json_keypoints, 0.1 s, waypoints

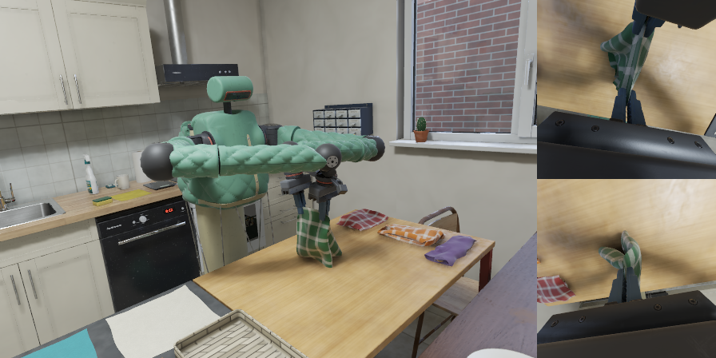R 751 -100 311, -17 4 -98, 0 -100 -4, 4. L 648 -101 312, 17 4 -98, 0 -100 -4, 5. Base. Camera 1498 -898 707, -77 60 -23, 63 78 -8
{"right": {"points": [772.2, -105.2, 429.4, 751.3, -88.3, 311.9, 751.3, -111.8, 310.8]}, "left": {"points": [628.2, -106.0, 429.7, 648.4, -113.1, 311.0, 648.4, -88.6, 312.1]}, "base": [0.0, 0.0, 0.000]}

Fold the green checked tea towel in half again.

{"right": {"points": [770.2, -128.5, 409.1, 749.7, -105.2, 292.5, 749.7, -130.8, 290.2]}, "left": {"points": [623.1, -133.2, 409.3, 643.6, -135.8, 290.4, 643.6, -109.7, 292.7]}}
